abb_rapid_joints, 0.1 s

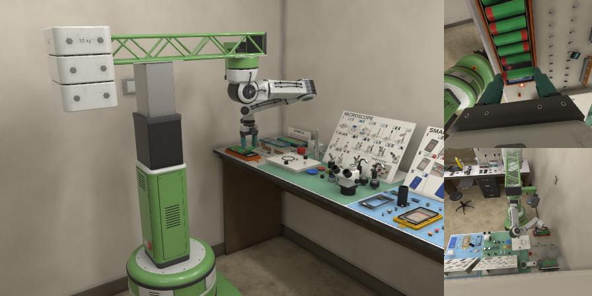R joints 6 88 -118 135 68 -73 -137, 561 289 68, 0 0 -100, 100 1 0, 64. Torso joints 398. Base. Camera -644 -1448 671, 49 83 -28, 86 -52 -3
MoveAbsJ [5.9,87.6,-117.6,135.2,68.2,-72.6,-137.4], vmax, fine, tool0;
g_MoveTo 63.9;
Set_torso [397.7];
Set_base [0.0,0.0,0.0];

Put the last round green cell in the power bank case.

MoveAbsJ [5.9,87.5,-118.0,135.1,67.8,-72.5,-137.8], vmax, fine, tool0;
g_MoveTo 59.0;
